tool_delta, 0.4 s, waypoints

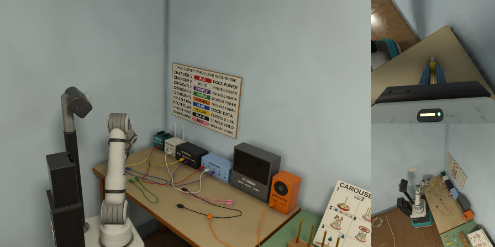R -404 943 1700, -45 89 4, -24 -16 96, 13. Base. Camera 970, 1 36 93, 100 -3 0

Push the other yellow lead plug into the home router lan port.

R504508494457502474490 B500500500
